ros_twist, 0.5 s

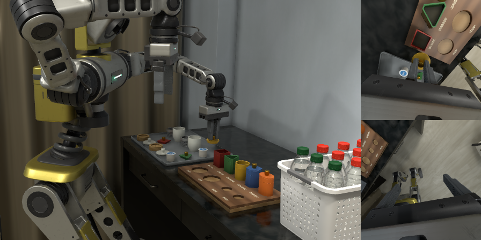R 304 -265 391, 0 0 -100, 0 -100 0, 110. L 388 323 129, 0 0 -100, -70 -71 0, 15. Base. Camera 485 -1259 576, -14 96 -24, 99 14 2

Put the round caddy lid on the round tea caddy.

right_twist: {linear: {x: 0.000, y: 0.000, z: 0.000}, angular: {x: 0.00, y: 0.00, z: 0.00}}
right_gripper: {position: 0.110}
left_twist: {linear: {x: 0.152, y: -0.185, z: 0.012}, angular: {x: 0.00, y: 0.00, z: 0.00}}
left_gripper: {position: 0.011}
cmd_vel: {linear: {x: 0.000, y: 0.000}, angular: {z: 0.000}}
